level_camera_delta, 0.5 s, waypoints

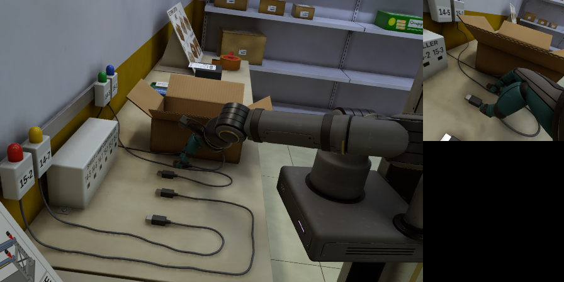R -20 435 775, -50 86 4, 8 0 100, 17, tips 13 18 104, 13 60 105, 5 37 63. Base. Camera 492, 5 44 90, 99 -12 0

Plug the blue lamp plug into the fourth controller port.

R482527508500500500501t500500500i500500500m500500500 B500500500
